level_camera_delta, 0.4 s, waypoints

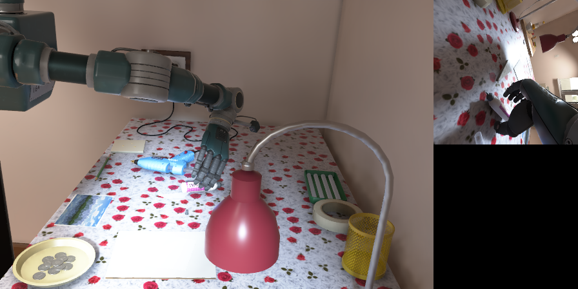R -13 475 989, -47 88 -10, 21 0 -98, 57, tips 15 11 124, 21 83 125, 4 83 125, -12 84 122, -27 85 109. Camera 1249, 2 36 93, 100 -4 0

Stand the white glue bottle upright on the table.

R500515501500500500499t500500499i500500500m500500500r500500500l500501500
